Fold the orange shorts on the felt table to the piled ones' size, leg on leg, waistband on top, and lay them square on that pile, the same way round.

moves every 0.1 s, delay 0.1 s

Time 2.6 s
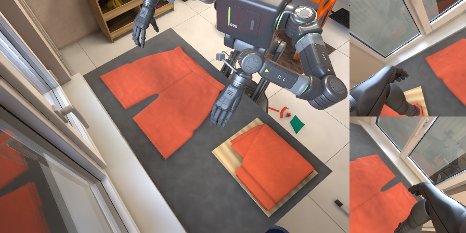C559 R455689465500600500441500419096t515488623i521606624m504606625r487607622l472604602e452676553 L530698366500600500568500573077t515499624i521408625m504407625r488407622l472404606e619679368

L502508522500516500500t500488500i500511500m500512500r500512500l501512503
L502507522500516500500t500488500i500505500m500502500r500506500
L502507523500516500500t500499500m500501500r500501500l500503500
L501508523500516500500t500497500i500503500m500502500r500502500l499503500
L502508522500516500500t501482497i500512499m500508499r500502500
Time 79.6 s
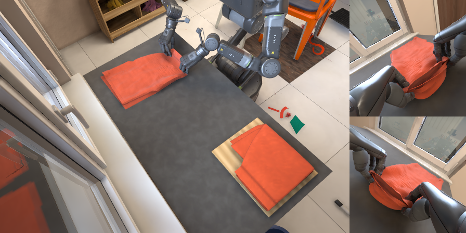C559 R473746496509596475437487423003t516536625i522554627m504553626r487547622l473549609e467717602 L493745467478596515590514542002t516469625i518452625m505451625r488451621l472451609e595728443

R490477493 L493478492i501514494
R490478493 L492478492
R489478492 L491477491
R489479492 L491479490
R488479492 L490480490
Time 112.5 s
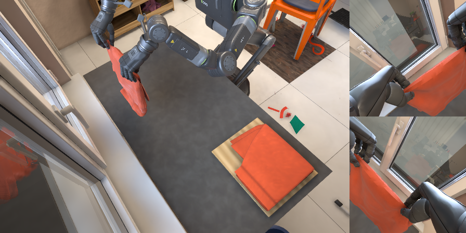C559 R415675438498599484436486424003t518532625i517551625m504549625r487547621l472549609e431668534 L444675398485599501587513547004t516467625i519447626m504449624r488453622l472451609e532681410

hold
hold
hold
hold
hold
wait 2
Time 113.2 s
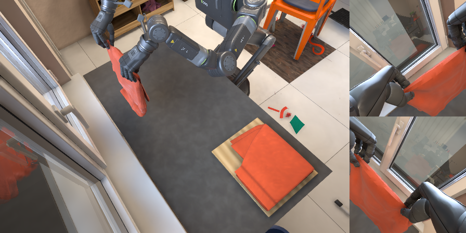C559 R415675438498599484436486424003t518532625i517551625m504549625r487547621l472549609e431668534 L444675398485599501587513547004t516467625i519447626m504449624r488453622l472451609e532681410

hold
B500503500
B499508500
B497515500
R503498500 B496522500
B495529500
B495535500
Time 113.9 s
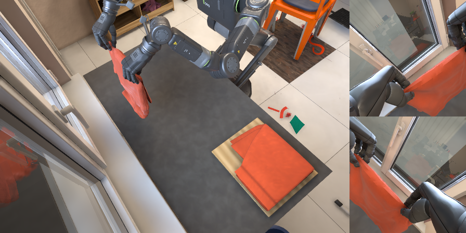C559 R420674434498599484436486424003t518532625i517551625m504549625r487547621l472549609e437668528 L449675393485599501587513547004t516467625i519447626m504449624r488453622l472451609e539681404

B493540501
B493545501
B492551500
B491556500
B490559500
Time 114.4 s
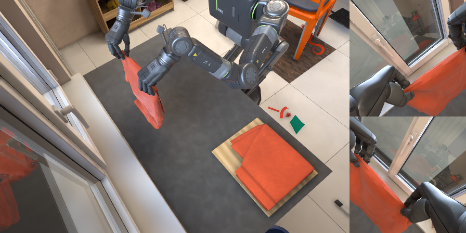C559 R437675418498599484436486424003t518532625i517551625m504549625r487547621l472549609e455668511 L466675377485599501587513547004t516467625i519447626m504449624r488453622l472451609e557681387

B490563501
B489566500
B489568501
B489570500
B489571501
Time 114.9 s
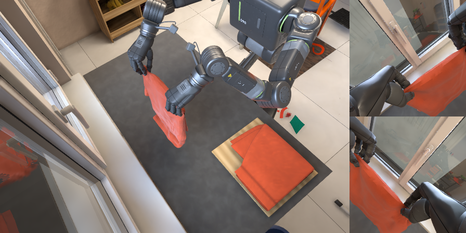C559 R463674394498599484436486424003t518532625i517551625m504549625r487547621l472549609e481668487 L492675353484599501587513547004t516467625i519447626m504449624r488453622l472451609e583681363

B488573500
B488572500
B488571500
B488570501
B489568501
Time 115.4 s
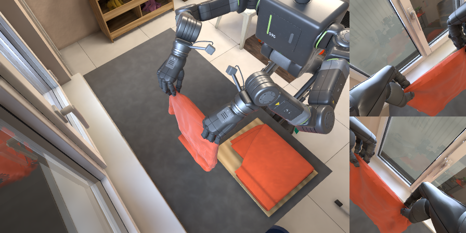C559 R491674368498599484436486424003t518532625i517551625m504549625r487547621l472549609e510668461 L521675327484599501587513547004t516467625i519447626m504449624r488453622l472451609e612681337

B490566501
B490564500
B490559500
B491556500
B492551501
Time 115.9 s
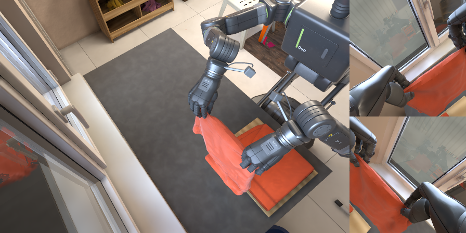C559 R516675344498599484437486424003t518532625i517551625m504549625r487547621l472549609e534668439 L546675304484599502587513547004t516467625i519447626m504449624r488453622l472451609e636681315

B493545500
B493539500
B494534500
B495528500
B497522500
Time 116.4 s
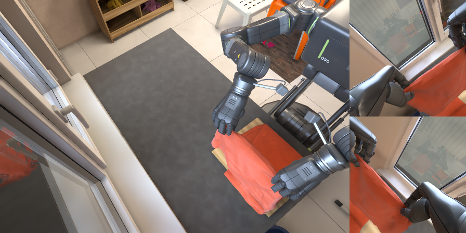C559 R533675330498599484437486424003t518532625i517551625m504549625r487547621l472549609e549668425 L562675289484599501587513547004t516467625i519447626m504449624r488453622l472451609e651681302

B498515500
B499508500
hold
hold
hold
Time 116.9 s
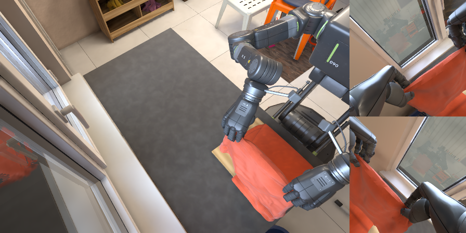C559 R536675326498599484437486424003t518532625i517551625m504549625r487547621l472549609e552668422 L566675285484599501587513547004t516467625i519447626m504449624r488453622l472451609e654681299

hold
hold
L501499501
hold
R500499502
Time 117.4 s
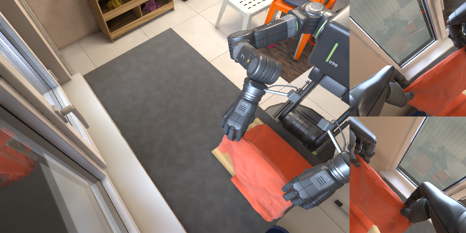C559 R536675326498599484437486424003t518532625i517551625m504549625r487547621l472549609e552668422 L566675285484599501587513547004t516467625i519447626m504449624r488453622l472451609e654681299

hold
hold
hold
hold
hold
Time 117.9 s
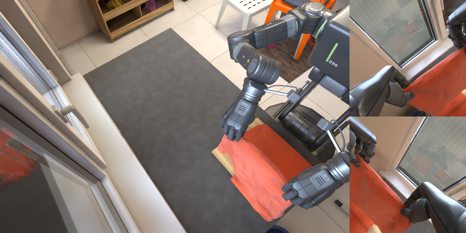C559 R536675326498599484437486424003t518532625i517551625m504549625r487547621l472549609e552668422 L565675286484599501587513547004t516467625i519447626m504449624r488453622l472451609e654681299

hold
hold
hold
hold
hold
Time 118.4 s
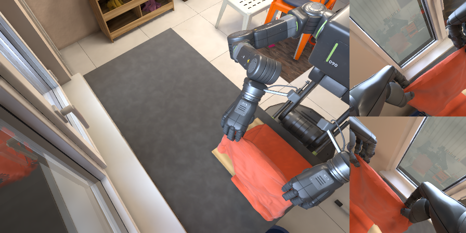C559 R536675326498599484437486424003t518532625i517551625m504549625r487547621l472549609e552668422 L565675286485599501587513547004t516467625i519447626m504449624r488453622l472451609e654681299

hold
hold
hold
hold
hold
hold
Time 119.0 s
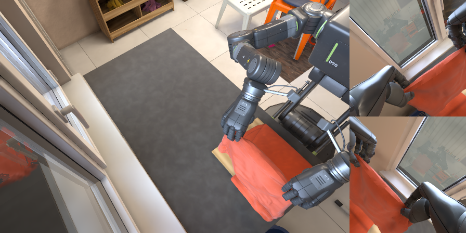C559 R536675326498599484437486424003t518532625i517551625m504549625r487547621l472549609e552668422 L565675286484599501587513547004t516467625i519447626m504449624r488453622l472451609e654681299

hold
hold
hold
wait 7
R500501502 L501501501
R500504502 L501504502
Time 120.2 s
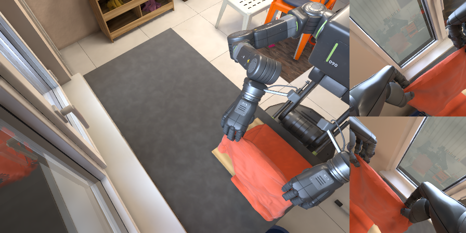C559 R536675326498599484437486424003t518532625i517551625m504549625r487547621l472549609e552668422 L565675286484599501587513547004t516467625i519447626m504449624r488453622l472451609e654681299

R500509503 L501508503
R500512503499500500500 L501511503499501501500
R500514504 L501514504
R500515504499500501500 L502515504
R501516505499501501500 L502516505500500501500
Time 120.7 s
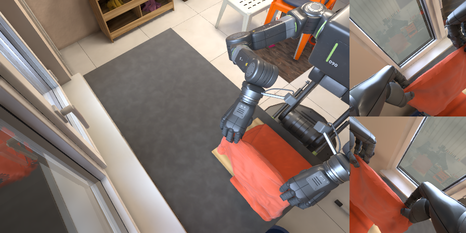C559 R536681327497599483437485424003t518532625i517551625m504549625r487547621l472549609e551673425 L566681287484599501587514546004t516467624i519447626m504449624r488453622l472451609e656686298

R502516506 L503516506500500502500
R503516506499500501500 L505516507
R505515507499500501500 L506515507499500502500
R507515508498500501500 L507514507
R508514510498500501500 L508514509499500502500
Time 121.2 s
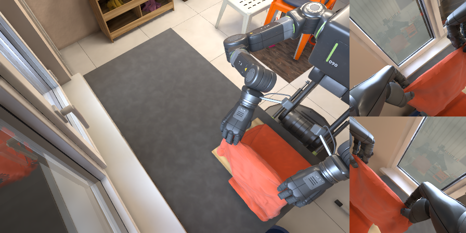C559 R538690330495598481436483425003t518532625i517551625m504549625r487547621l472549609e549679429 L567690289481598500587517546004t516467624i519447626m504449624r488453622l472451609e661694298

R509513510 L509512509
R510511510499500501500 L510511510499500502500
R512509511498500502500 L512509510499500502500
R512508512498500502500 L513509511498501502500
R513507512498500502500e498506512 L514507512499500502500
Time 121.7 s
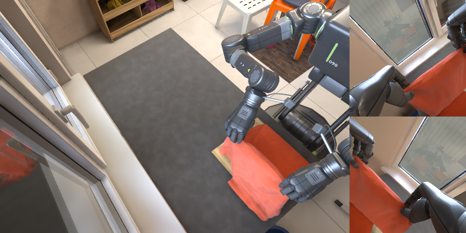C559 R543696334493597478437479425003t518532625i517551625m504549625r487547621l472549609e549685435 L572696294477597498586521546004t516467624i519447626m504449624r488453622l472451609e667701298

R513506512498500501500 L514507512499500502500
R514506512498500501500 L515506511499500502500
R514507512498500502500 L514507511498500502500
R513507512498500502500 L514507511499500502500
R513508511498500502500 L513508511499500502500
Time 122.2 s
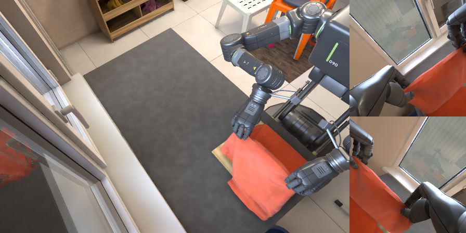C559 R549700339490596475438474426003t518532625i517551625m504549625r487547621l472549609e548689440 L579700299474596496585525545004t516467624i519447626m504449624r488453622l472451609e674706298

R512508511498500502500 L513508511499500503500
R512510511498500502500 L513510510498500503500
R511509510498500501500 L512509509
R510509509498500501500 L510508508499500502500
R507506507 L508506507499500502500
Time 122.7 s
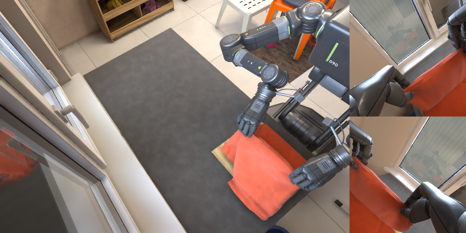C559 R555704343488595471438470427003t518532625i517551625m504549625r487547621l472549609e549693445 L584704303470595494584530545004t516467624i519447626m504449624r488453622l472451609e682711299

R506505506499500501500 L506505506
L503502503
hold
hold
hold
L501498501
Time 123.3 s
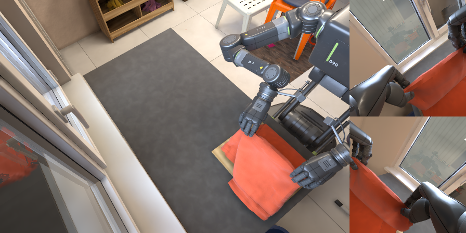C559 R556706344487595471439469427003t518532625i517551625m504549625r487547621l472549609e549695446 L586706304469595493584531545004t516467624i519447626m504449624r488453622l472451609e684713300

hold
R502500502 L503500502
R504503504499500501500 L504502503499500501500
R507507507498500502500 L507506506499500503500
R509509509497500503500 L510509508498500504500
R511511510497500503500 L513512509498500504500
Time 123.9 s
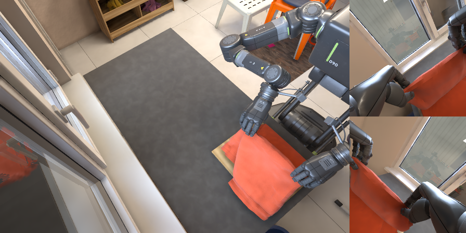C559 R558708346485594469439466428003t518532625i517551626m504549625r487547621l472549609e550697448 L587708306466594492583533544004t516467624i519447626m504449624r488453621l472451609e687715301

R501498499500500500500 L501499500500500500500
hold
hold
R501499501
R501498501
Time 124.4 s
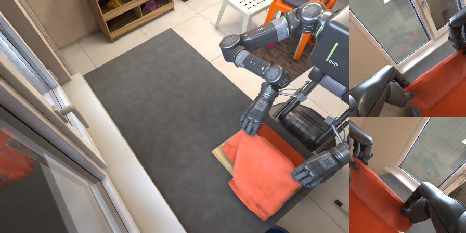C559 R558708346485594469439466428003t518532625i517551626m504549625r487547621l472549609e550697448 L587708306466594492583533544004t516467624i519447626m504449624r488453621l472451609e687715301

hold
hold
hold
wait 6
R501498499 L502499500
R501498498 L502499498 B499498500
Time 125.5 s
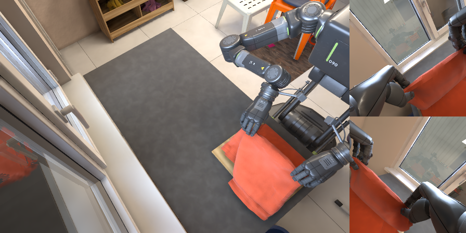C559 R558708346485594469439466428003t518532625i517551626m504549625r487547621l472549609e550697447 L587708306466594492583533544004t516467624i519447626m504449624r488453621l472451609e687715301

R502498497 L502499497 B498497500
R503498497 L503498496 B498496500
R504498496500500500500 L504498496 B497495500
R504498494 L504498493 B497493500
R504498493 L504499492 B496492501
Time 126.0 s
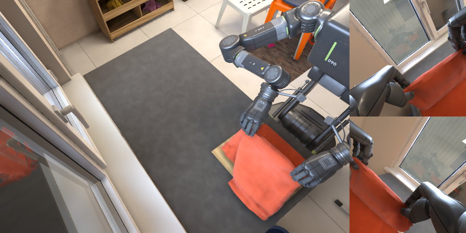C559 R558708346485594469439467428003t518532625i517551626m504549625r487547621l472549609e550697448 L587708306466594493583533544004t516467624i519447626m504449624r488453621l472451609e688714302

R504497492 L505498491 B495492501
R503498490 L505499489 B494491501
R505498489 L506499488 B495490500
R505498488 L506499487 B495489500
R502498502 L502498499 B500500499
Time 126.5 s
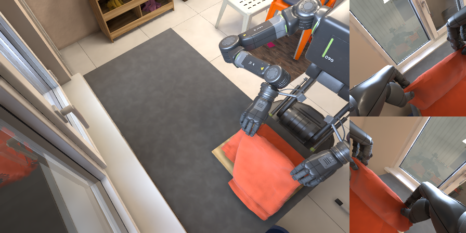C559 R558708345485594469439466428003t518532625i517551626m504549625r487547621l472549609e550697445 L587707307466594492583534544004t516467624i519447626m504449624r488453621l472451609e689713306

L501500497
hold
hold
hold
R501499499
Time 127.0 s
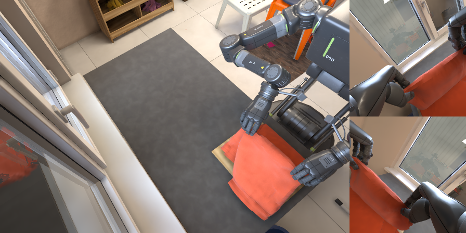C559 R558708346485594469439467428003t518532625i517551626m504549625r487547621l472549609e550698448 L587708306467594492583533544004t516467624i519447626m504449624r488453621l472451609e689713306

hold
hold
hold
hold
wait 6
Le492512509
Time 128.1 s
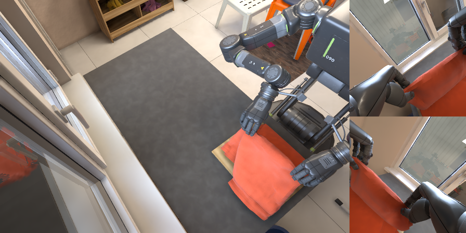C559 R558708346485594469439467428003t518532625i517551626m504549625r487547621l472549609e550698448 L587708306466594492583533544004t516467624i519447626m504449624r488453621l472451609e688713306

Le485523517
hold
L501498500
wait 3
R501499501500503501500 L501499501500503501500
R502499502500506502500 L502500501500506502500
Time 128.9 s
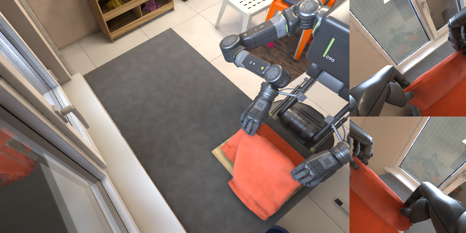C559 R557708346485594469438466429003t518532625i517551626m504549625r487547621l472549609e550698447 L587707306466594493584534543004t516467624i519447626m504449624r488453621l472451609e688714306

R503498502500510503500 L504501499501510502500
R505496502500513504500 L507500499502513503500
R505494500500517505500 L506497497502516504500
R501494499501519506500 L503496495502518505500
R496491496501519506500 L498492492502519505500
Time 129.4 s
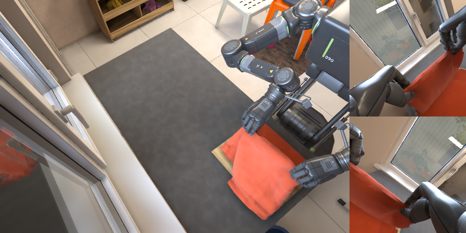C559 R557707346472593474426462444003t517532625i517551625m504550626r487547622l472549609e552698438 L587707306461592504590537524004t517467624i519446626m504449624r488454621l472451609e695712305

R492488493501518505500 L493489489502518505500
R488483490501514503500 L488483487502514503500
R483482488502510500500e504483480 L484481486502509500500
R482483489502506498500e501483487 L484481488501505498500
R485486493502502497500 L487484492500502497500t500476491
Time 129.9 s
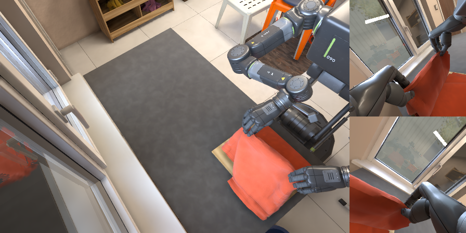C559 R552700341465592483417461460003t516532625i517551625m504551626r487548622l472549609e555692426 L581701301461591515592539507004t518466624i519445627m504449624r488454621l472451609e688707302

R492491497 L494489495
hold
hold
hold
hold
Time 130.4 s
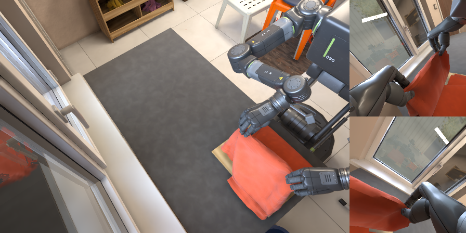C559 R550698340466593484416463459003t516532625i517551625m504551626r487548622l472549609e555690425 L579699300462591515593537506004t518466624i519445627m504449624r488454621l472451609e685705301

hold
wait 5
R498499503500498499500 L500498501500498499500
R497499502500496498500 L500497501500495498500
R497498502500492497500 L500497501499492497500
R497498502500489496500 L500497501499489497500
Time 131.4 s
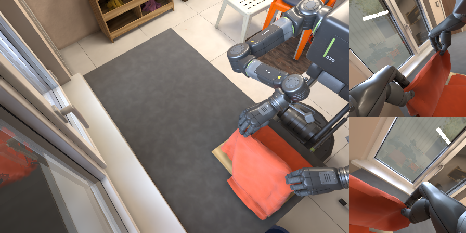C559 R550698340469594483418465455003t516532625i517551625m504551626r487548622l472549609e554690427 L579699300464592513593535511004t518466624i519445627m504449624r488454621l472451609e685705301

R497498502500487495500 L500497501499487496500
R497498502500486495500 L500497501499486495500
R497498502501485495500 L499497501498485495500
R497499502501484495500 L499497501498485495500
R497499502500485495500 L499497501498486495500
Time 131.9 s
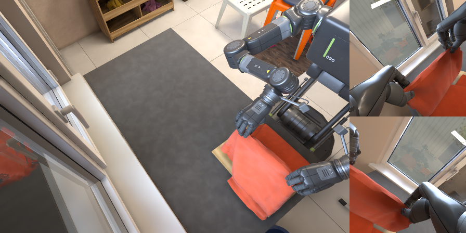C559 R549698340481596478428472437003t517532625i517551625m504550626r487547621l472549609e551691434 L579698299469595502590529532004t517466624i519445627m504449624r488454621l472451609e681703301

R497499501500487495500 L499497501499488495500
R497498501500490496500 L500498501499490496500m500506498
R498498501500492497500 L500498500499492497500
hold
Lt501475491i500519493
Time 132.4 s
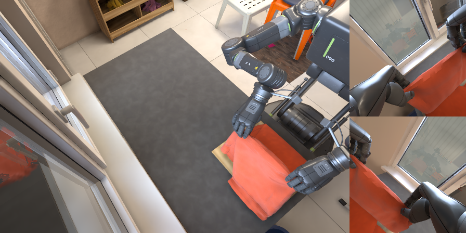C559 R548698339490597476436476427003t518532625i517551625m504549625r487547621l472549609e550692438 L578698299475597497586524545004t517466624i519446627m504449625r488453622l472451609e677701301

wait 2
Lt501474490m501506497
Li503518493
R500499501 L501499499m501506497 B499499500
R500499499500499500500 L502499498 B499498500
R501498498 L502499496 B498496500
